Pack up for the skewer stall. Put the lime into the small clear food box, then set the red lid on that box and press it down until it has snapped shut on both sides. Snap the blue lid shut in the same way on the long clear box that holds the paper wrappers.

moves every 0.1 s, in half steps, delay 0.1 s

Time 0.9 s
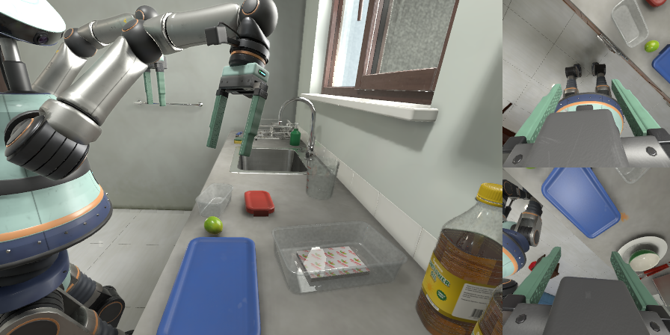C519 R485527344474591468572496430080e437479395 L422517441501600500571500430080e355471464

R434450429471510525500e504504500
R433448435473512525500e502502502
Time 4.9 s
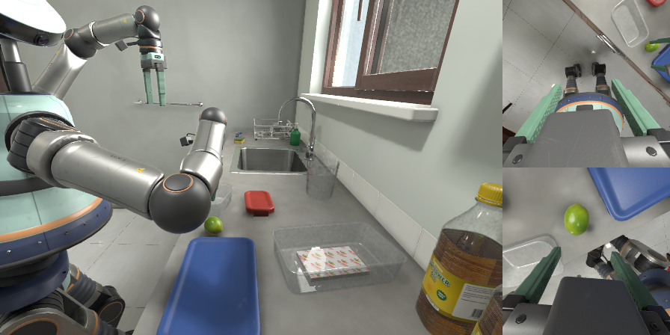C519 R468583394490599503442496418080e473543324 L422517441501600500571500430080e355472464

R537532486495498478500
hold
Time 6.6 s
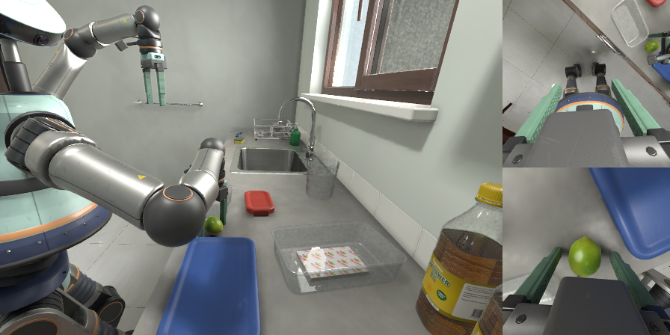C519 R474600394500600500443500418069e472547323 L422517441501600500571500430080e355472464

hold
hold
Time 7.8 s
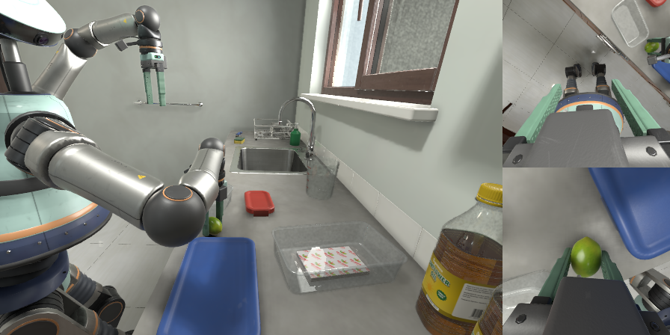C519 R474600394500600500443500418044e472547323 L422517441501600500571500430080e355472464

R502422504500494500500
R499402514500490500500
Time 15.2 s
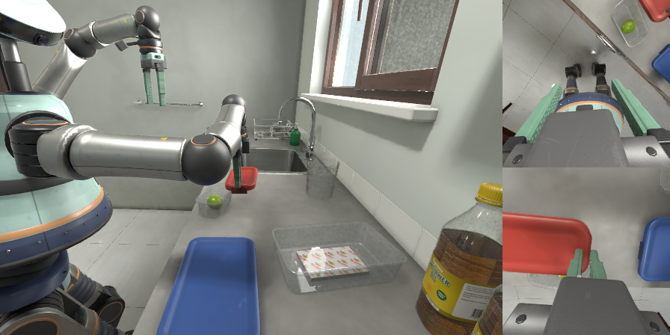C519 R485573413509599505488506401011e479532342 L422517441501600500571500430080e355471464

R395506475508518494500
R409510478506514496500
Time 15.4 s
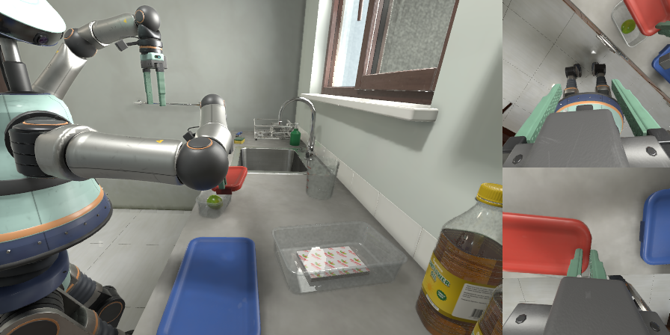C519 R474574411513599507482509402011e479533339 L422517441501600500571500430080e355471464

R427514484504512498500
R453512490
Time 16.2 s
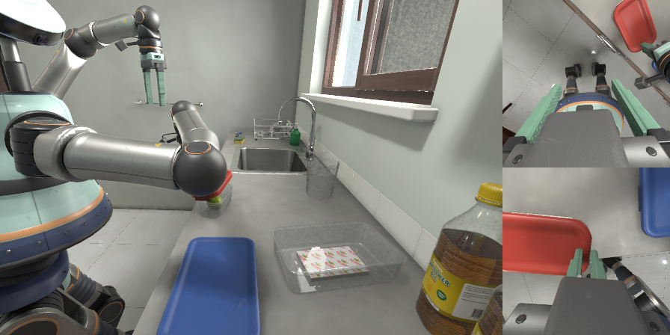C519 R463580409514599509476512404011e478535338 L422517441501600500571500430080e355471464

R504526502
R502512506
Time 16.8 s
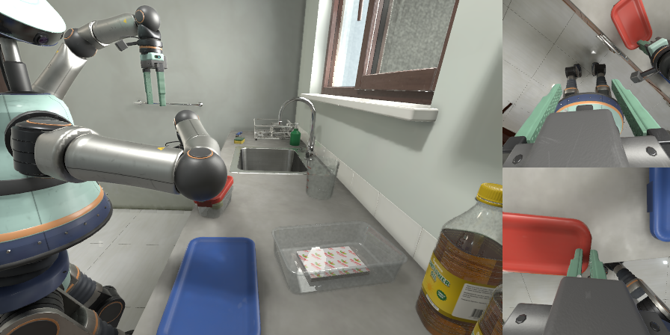C519 R465583411514599508476511403011e478537339 L422517441501600500571500430080e355471464

R502498504490500502500
R502498504488500503500
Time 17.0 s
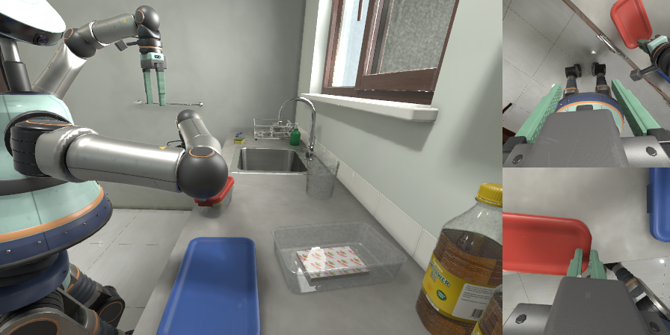C519 R465583411513599504476507403011e479537342 L422517441501600500571500430080e355471464

R504498504488500503500
R506500502492500502500
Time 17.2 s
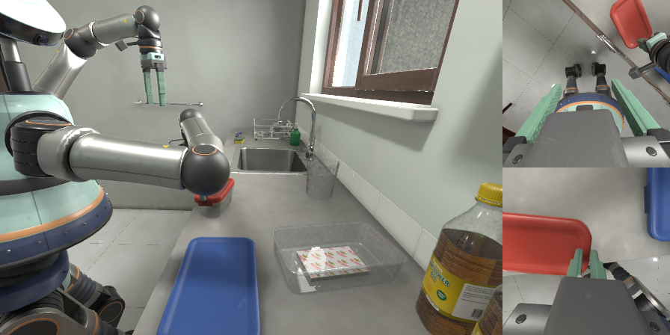C519 R465583412512599500476502403011e479537345 L422517441501600500571500430080e355471464

R508502500496500502500
R508502498500500506500
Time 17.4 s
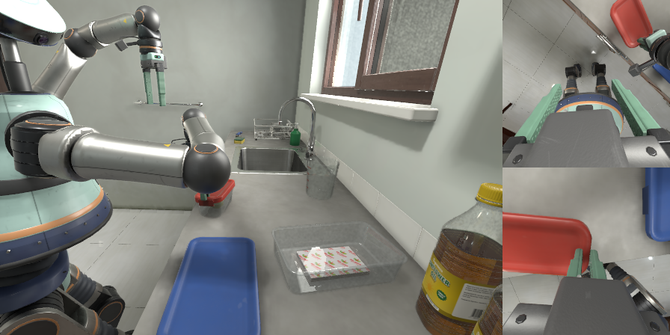C519 R466583411511599498476501403011e479537346 L422517441501600500571500430080e355471464

R508504498503500512500
R506506498505500516500
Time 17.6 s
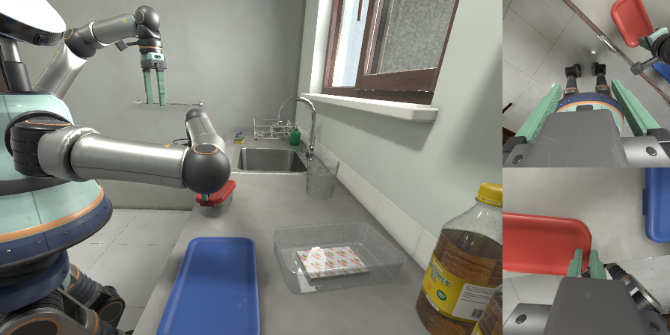C519 R467584411507600499476500403011e479537344 L422517441501600500571500430080e355471464

R504508498505500514500
R502504500502500508500
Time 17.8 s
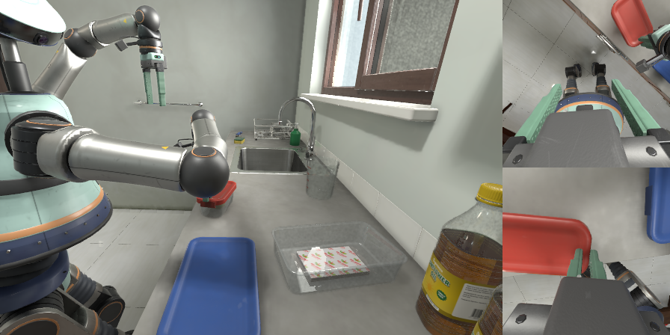C519 R467585411501600501477501403011e479537342 L422517441501600500571500430080e355471464

hold
hold
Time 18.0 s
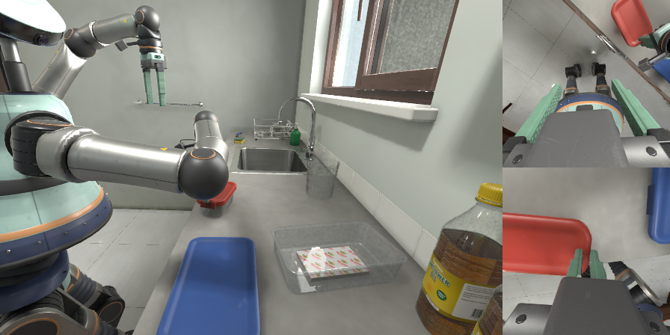C519 R467585411500600501477501403011e479538341 L422517441501600500571499430080e355471464

hold
R500500500500500500510
R500500500500500500509
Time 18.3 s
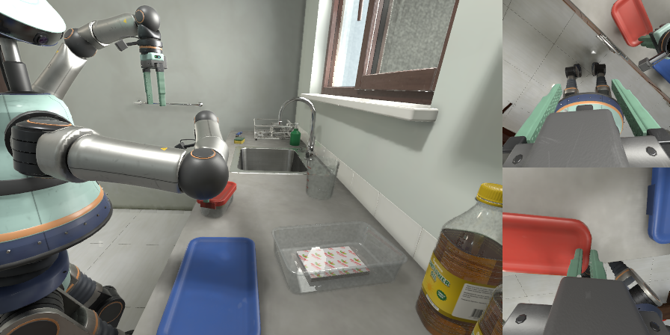C519 R467585411500600501477501403011e479538342 L422517441501600500571500430080e355471464

hold
hold
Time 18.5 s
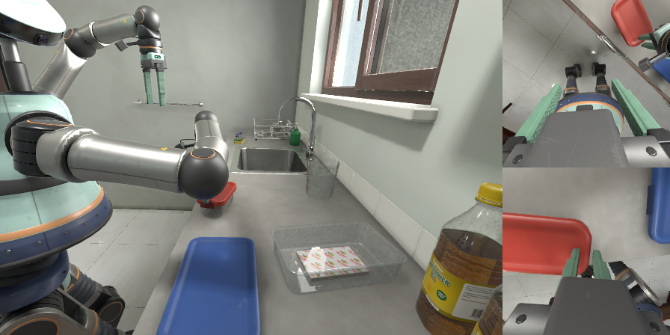C519 R467585411500600501477501403020e479538342 L422517441501600500571500430080e355471464

R502490508e502488506
R505470520
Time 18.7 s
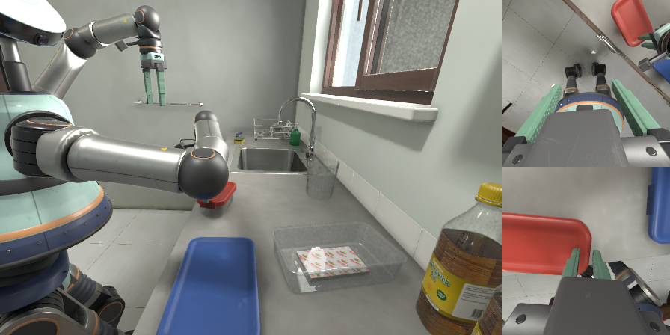C519 R467585411500600501477501403020e479537342 L422517441501600500571500430080e355472464

R510466544
R515482571
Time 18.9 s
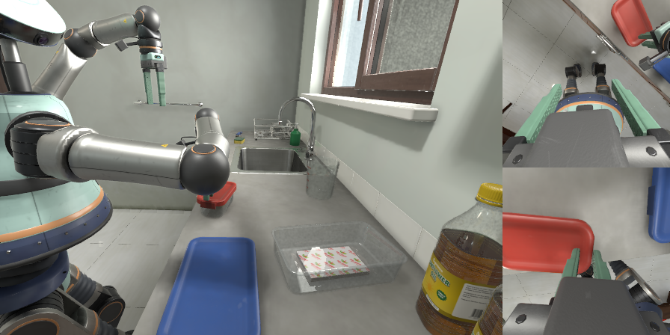C519 R468581414500600501476501403020e479535347 L422517441501600500571500430080e355472464

R518504577498500500480
R515518563
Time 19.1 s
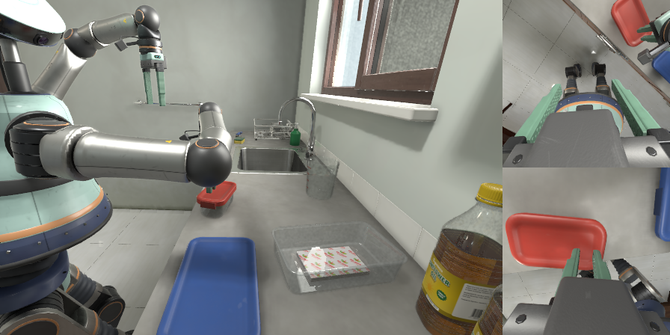C519 R470579423500600500476500403020e480535356 L422517441501600500571500430080e355472464

R510526540
R505528520
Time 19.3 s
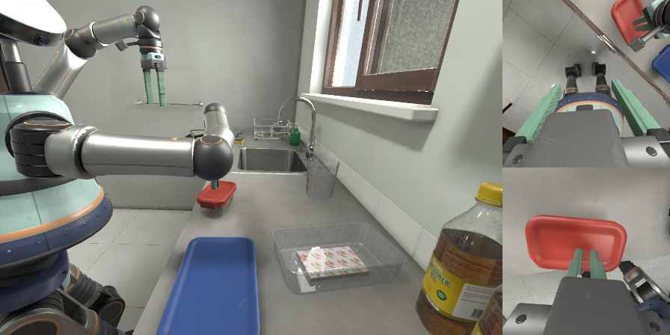C519 R472582429499600499476499403002e479536360 L422517441501600500571500430080e355472464

R502526508
R500520502
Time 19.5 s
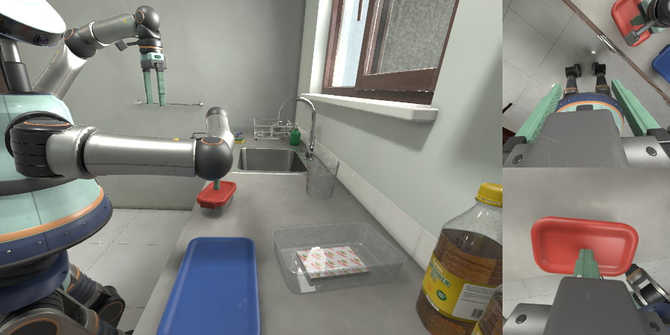C519 R472585430499600500477499403000e479537361 L422517441501600500571500430080e355472464

R500522500
R500528500500500500500
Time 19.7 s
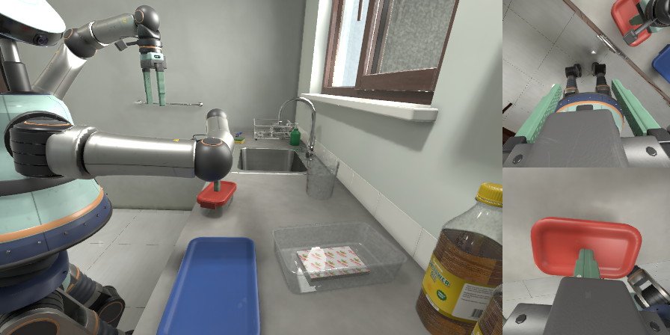C519 R472585430500600500477500403000e479537361 L422516441501600500571499430080e355471464

R500534498
R500538498
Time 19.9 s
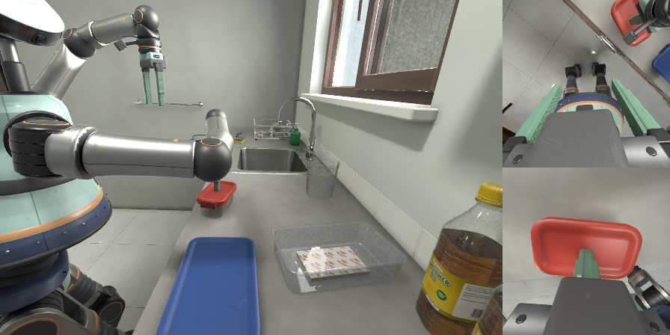C519 R472585430501600501476501403000e479537360 L421516441501600500571499430080e355471464

R500538500
hold
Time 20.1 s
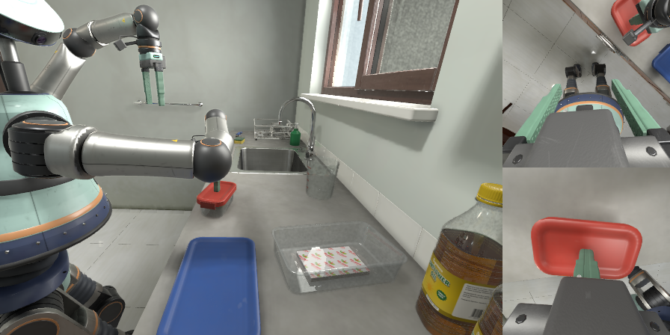C519 R472585430501600501476501403000e479537360 L421516441501600500571499430080e355471464

hold
hold
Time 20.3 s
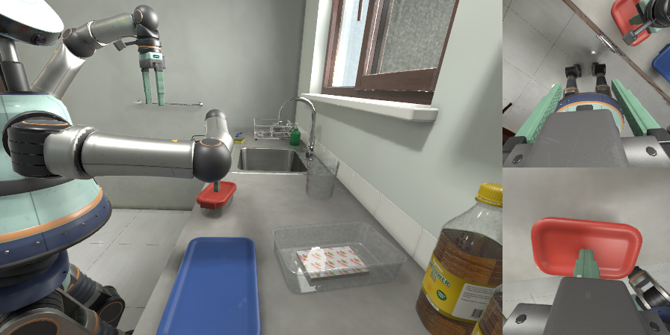C519 R472585430501600501476501403000e479537360 L421517441501600500571499430080e355472464

R500512500
R500486496498502502540
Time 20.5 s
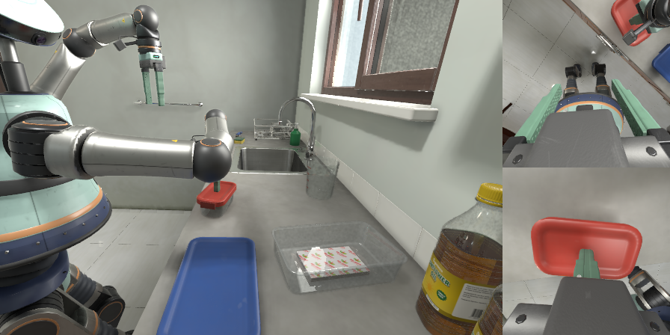C519 R472585430501600501476501403000e479537361 L421517441501600500571499430080e355472464

R499456476500512502540
R498438450502524502540
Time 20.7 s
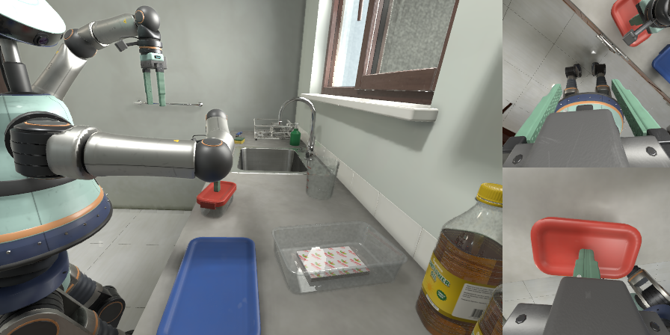C519 R472583430500600500475500403008e479536359 L422517442501600500571500430080e355472464

R494456428502532504540
R494484414502536506535
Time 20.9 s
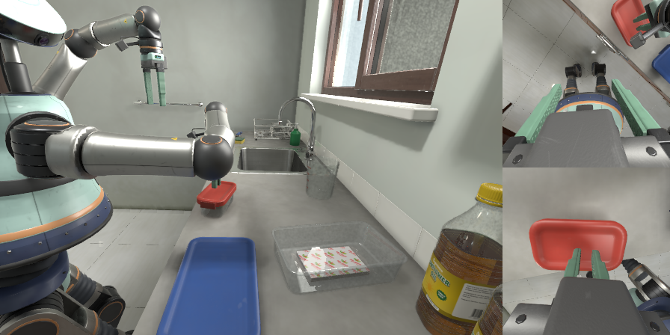C519 R471576423499600501465501406026e480534351 L422516441501600500571499430080e355472464

R494502410500536506500
R494508408500536504500
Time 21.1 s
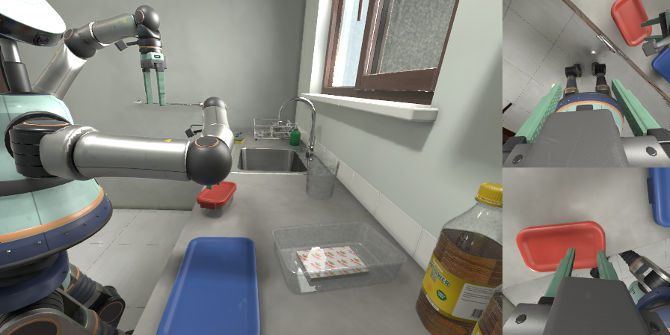C519 R471576413497600503452501412044e479534341 L422517441501600500571499430080e355472464

R494510408502538504500
R494512410502538504500
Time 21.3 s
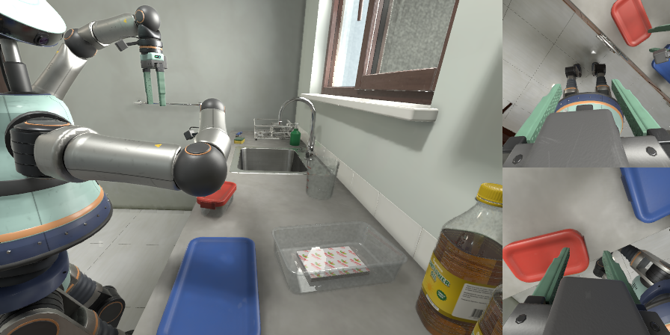C519 R470577403496600504440501420056e476534329 L422517441501600500571499430080e355472464

R494512410502538504500
R494512410504538504500
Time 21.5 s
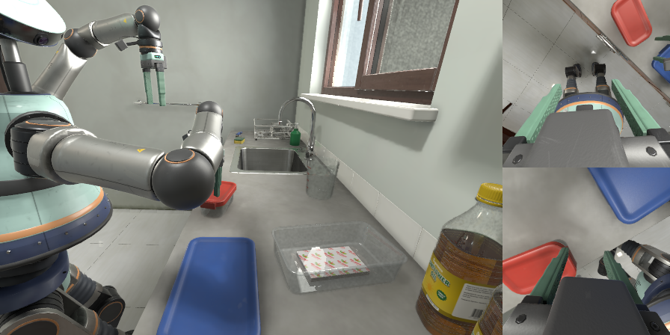C519 R470578394496600506429501429056e471533318 L422517441501600500571499430080e355472464

R494512410504536504500
R494512410502536504500
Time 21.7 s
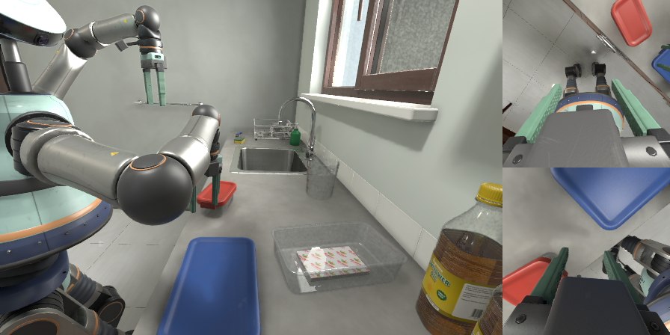C519 R469580384495600508420501440056e463531306 L422517441501600500571499430080e355472464

R496512410504538504500
R494512410504538504500
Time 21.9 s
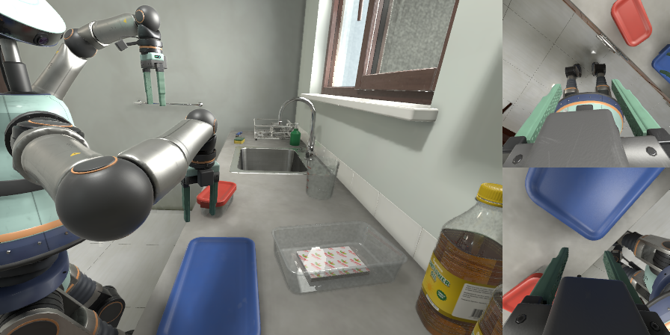C519 R468581374495599510413501451056e454528296 L422517441501600500571499430080e355472464

R494512410504538502500e395478431
R496516412504538502500e393486443
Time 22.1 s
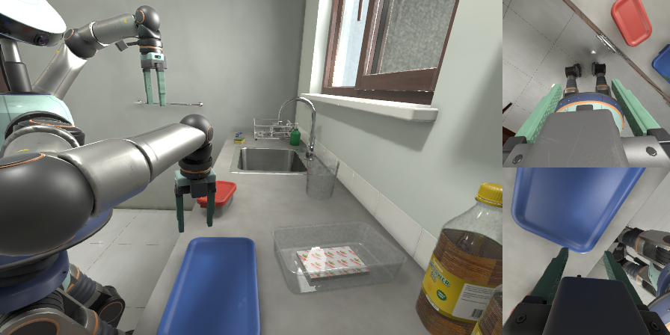C519 R468582364496599513407501464056e442525288 L422517441501600500571499430080e355472464

R496524414504536502500e392486453
R496532422504534500500e402486469
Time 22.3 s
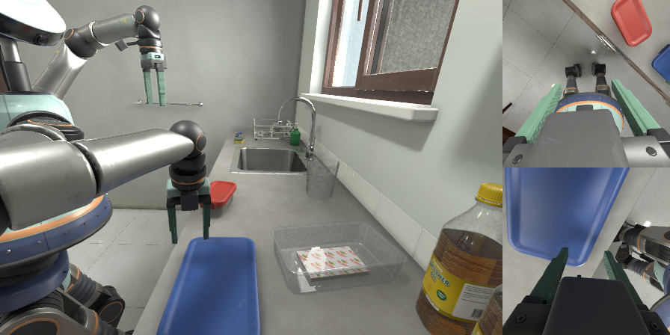C519 R467584354497599516402501478056e430524283 L422517441501600500571499430080e355472464

R497538444502528500500e433492481
R498538468502518500500
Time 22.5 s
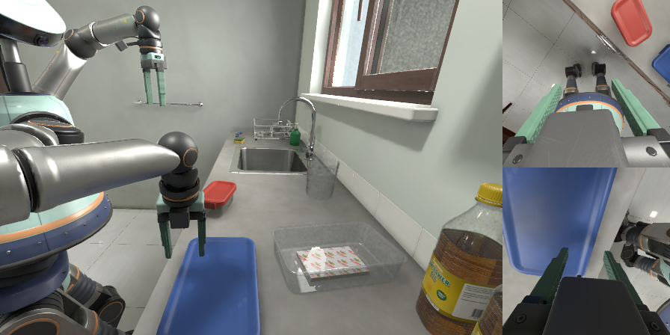C519 R467588346499598517400501490056e422523281 L422517441501600500571499430080e355472464

R501526486500510500500
hold
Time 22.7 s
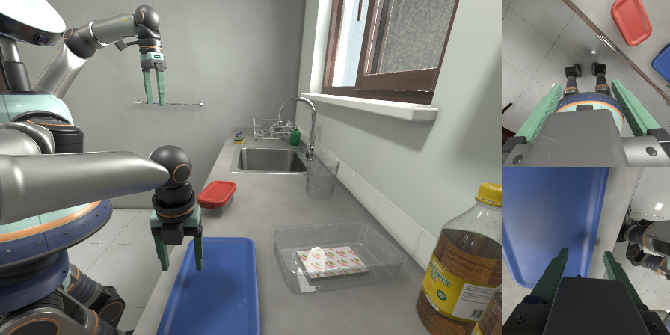C519 R467592344500598518400501496056e420523280 L422517441501600500571500430080e355471464

hold
hold
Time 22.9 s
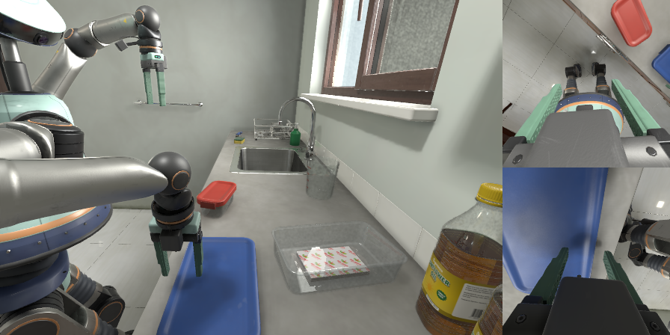C519 R467592344500598518400501497056e420523280 L422517441501600500571500430080e355471464

R500502500
R500506500
R502510502
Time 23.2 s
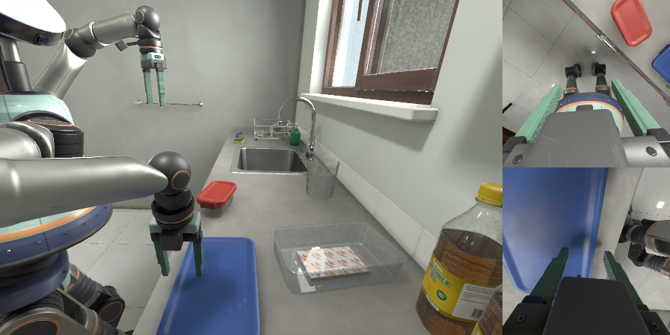C519 R467593344500598518400501497056e420523280 L422517441501600500571500430080e355471464

R502512502
R502512502
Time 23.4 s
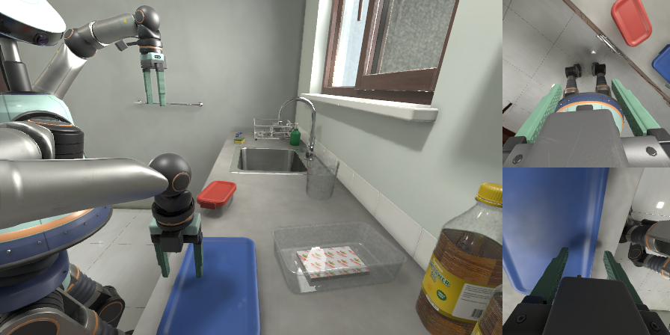C519 R467594344500598518400501496056e421523281 L422517441501600500571500430080e355471464

R502512500
R502512500
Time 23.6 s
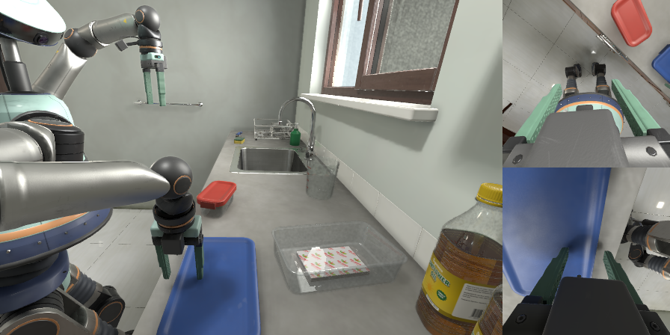C519 R467595344500598518400501496056e422523281 L422517441501600500571500430080e355471464

R500500500
hold
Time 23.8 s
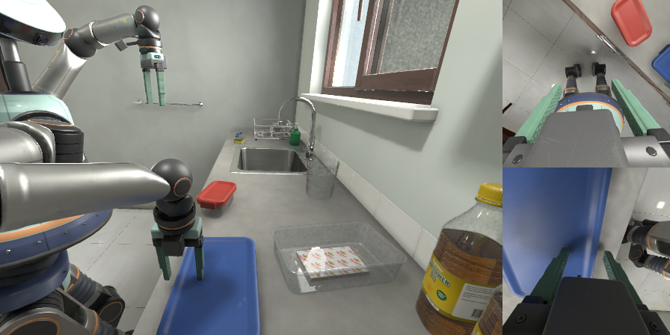C519 R467596344501598518400501496056e422522281 L422517441501600500571499430080e355471464

hold
hold
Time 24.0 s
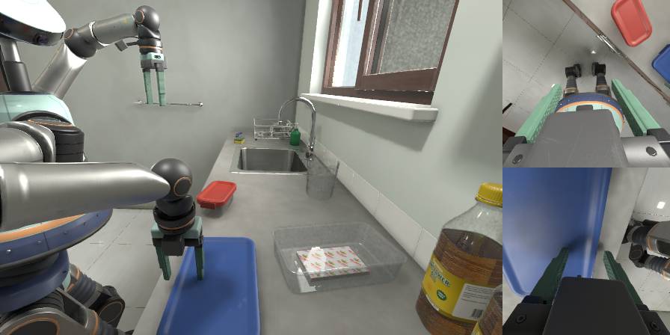C519 R467595344500598518400501497056e422522281 L422517441501600500571500430080e355471464

hold
hold
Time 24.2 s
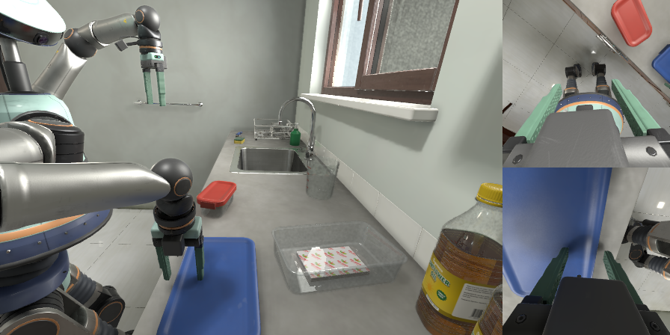C519 R467595344500598518400501497056e422522281 L422517441501600500571499430080e355471464

R490500498500500500478
R480500499500500500460
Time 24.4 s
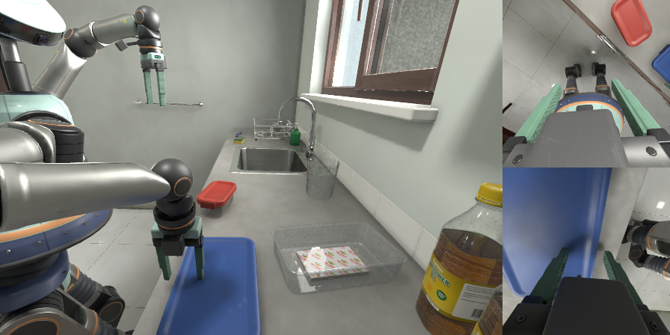C519 R467595344500598518400501496050e421522281 L422517441501600500571500430080e355471464

R484500501500500500460
R496500500500500500460
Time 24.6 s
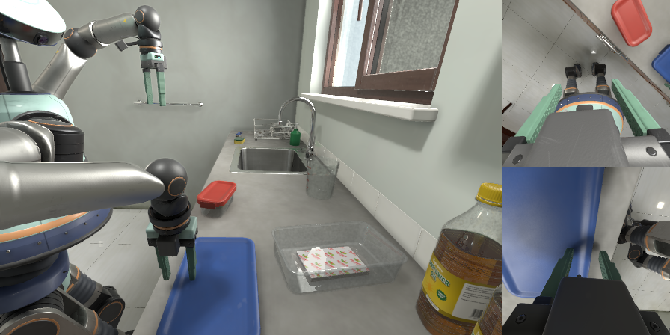C519 R465595344500598518400501496032e419522280 L422517441501600500571499430080e355471464

hold
hold
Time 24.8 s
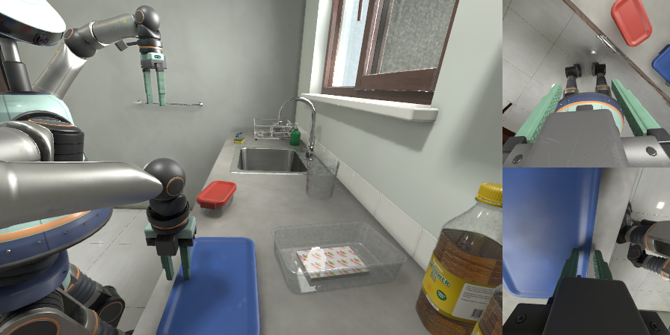C519 R465595344500598518400501496014e419522280 L422517441501600500571500430080e355471464

hold
hold
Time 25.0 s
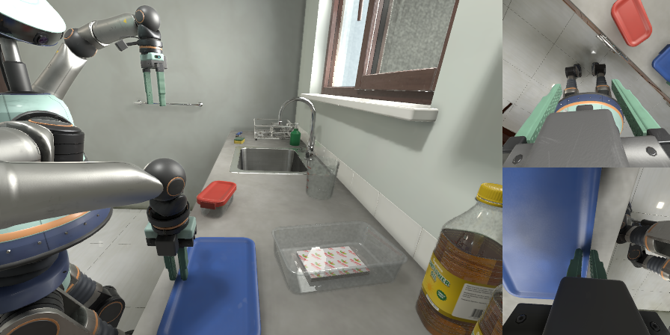C519 R465595344500598518400501496011e419522280 L422517441501600500571500430080e355471464

hold
R500494500
R502470502500508500500
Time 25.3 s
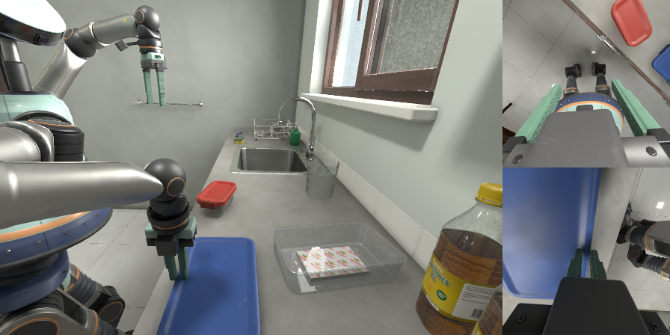C519 R465595344500598518400501496011e419522280 L422517441501600500571500430080e355471464

R506442504502516500500
R516422509502524498500
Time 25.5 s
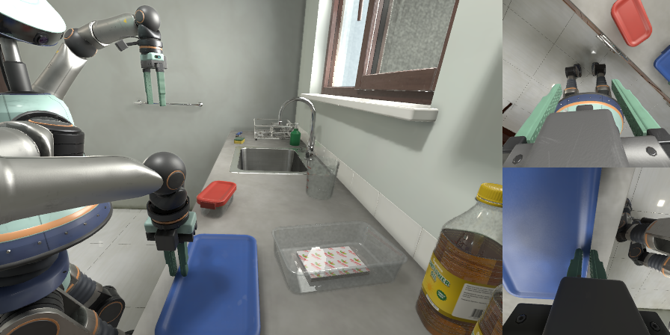C519 R465589344501598518400501502011e418521280 L422517441501600500571500430080e355471464

R533416514500532498500e520506501
R551428524500536498500
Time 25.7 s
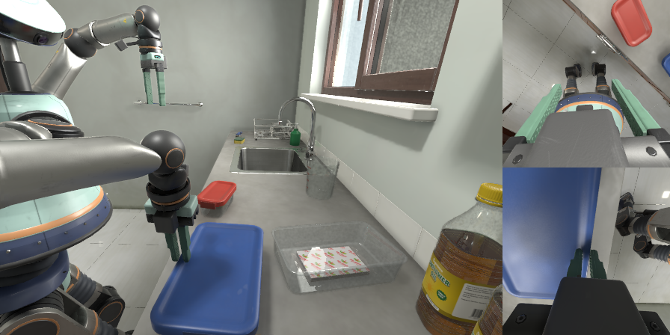C519 R467582345503598518401501511011e418521280 L422517441501600500571500430080e355471464

R566444533502538498500
R578462540500538498500
